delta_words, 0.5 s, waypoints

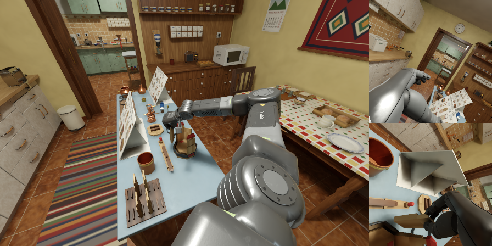R -80 508 628, 5 91 41, -97 -5 24, 3, tips 14 36 125, 25 53 126, 6 55 125, -10 43 56, -22 42 51. L -420 161 194, 37 28 89, 86 26 -44, 96, tips 15 12 123, 21 -106 124, 4 -106 125, -13 -107 122, -28 -104 102. Base. Head -55 37. Camera 688, 0 60 80, 100 0 0

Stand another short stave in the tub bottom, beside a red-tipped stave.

R right 1 down 10 tipaway 0 close 3t503514495i498492497m500494497r500500500l500500500 L right 0 tipaway 0 B500500500 E500500
